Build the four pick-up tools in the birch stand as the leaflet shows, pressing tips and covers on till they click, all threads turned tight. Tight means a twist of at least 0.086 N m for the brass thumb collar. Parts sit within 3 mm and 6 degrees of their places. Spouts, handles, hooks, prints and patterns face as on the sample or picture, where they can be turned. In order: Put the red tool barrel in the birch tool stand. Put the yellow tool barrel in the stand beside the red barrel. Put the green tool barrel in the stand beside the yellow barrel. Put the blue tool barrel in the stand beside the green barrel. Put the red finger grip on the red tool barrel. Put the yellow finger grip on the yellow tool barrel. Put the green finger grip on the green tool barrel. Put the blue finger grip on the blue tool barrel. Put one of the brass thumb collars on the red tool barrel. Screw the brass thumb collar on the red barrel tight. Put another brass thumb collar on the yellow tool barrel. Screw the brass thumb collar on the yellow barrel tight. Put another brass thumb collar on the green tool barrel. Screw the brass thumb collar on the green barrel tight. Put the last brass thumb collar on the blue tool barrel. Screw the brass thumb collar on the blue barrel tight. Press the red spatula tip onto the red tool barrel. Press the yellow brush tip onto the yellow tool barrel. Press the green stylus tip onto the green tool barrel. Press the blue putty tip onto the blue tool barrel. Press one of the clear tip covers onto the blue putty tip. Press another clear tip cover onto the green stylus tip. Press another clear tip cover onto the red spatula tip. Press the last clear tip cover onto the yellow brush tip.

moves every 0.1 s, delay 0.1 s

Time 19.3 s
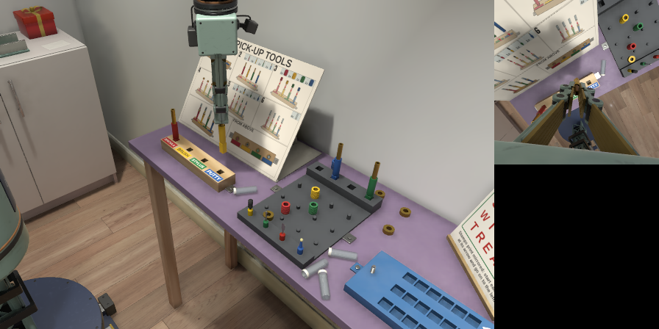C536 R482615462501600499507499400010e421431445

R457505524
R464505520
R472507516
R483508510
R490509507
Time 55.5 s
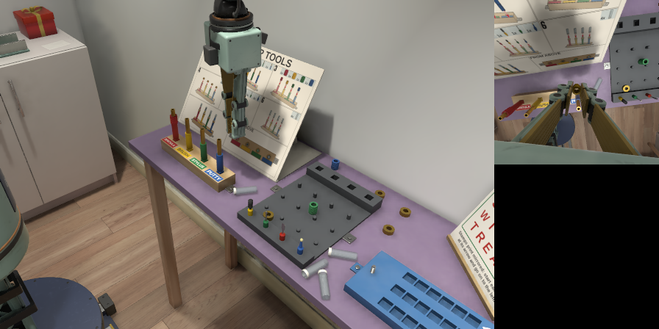C536 R491621458502600500545498411018e429437444

R450483526
R451487525
R457495522
R464502518
R477509512
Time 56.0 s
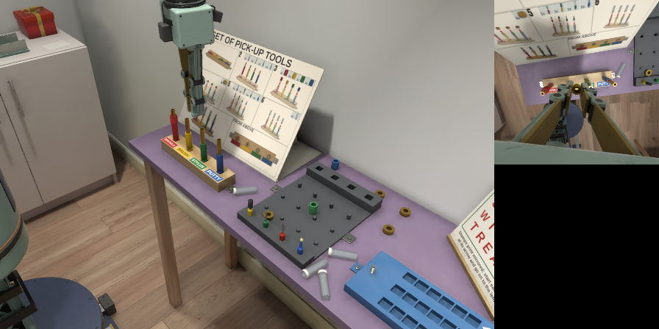C536 R467614470502600499545498411018e412427451

R488510507
R496507502
hold
R499500500
hold
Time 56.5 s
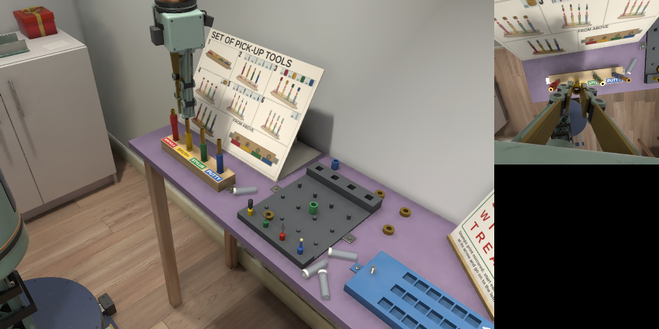C536 R462617473500600500545500411018e412427453

hold
hold
R500502500
R500505500500500501500
R500506500
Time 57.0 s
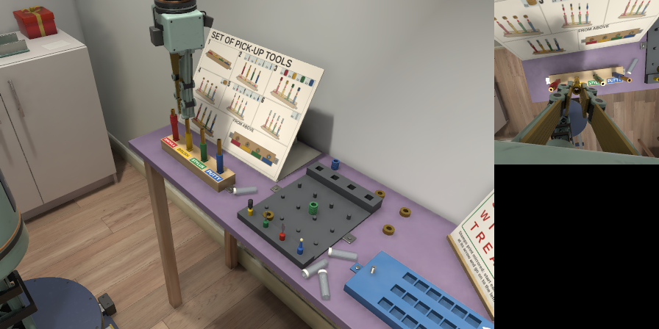C536 R461618473500600500545500411018e412428454

R500506500
R500506500
R500506500
hold
hold
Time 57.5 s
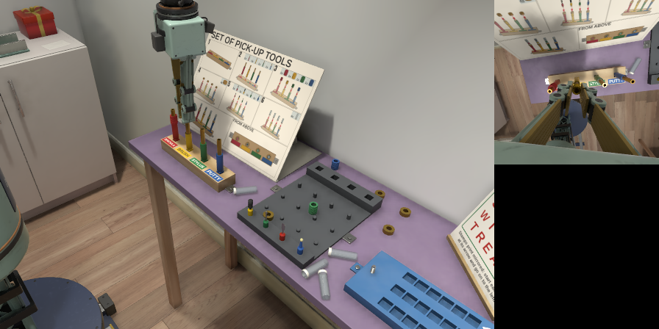C536 R461621473499600500545500411018e415430455

hold
R500506500
R500512500
R500518500
R500518500
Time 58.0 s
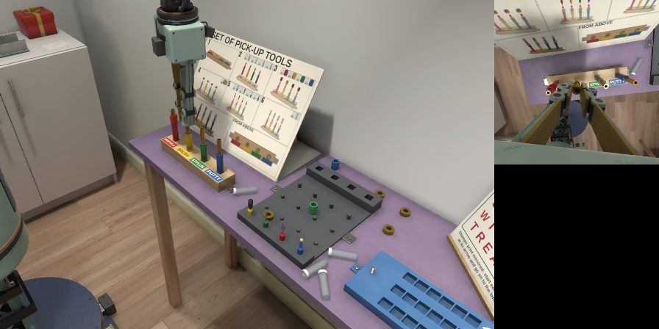C536 R461624473499600500545500411018e417431455

R501515500
R500510500500500500513
hold
R500502500
hold
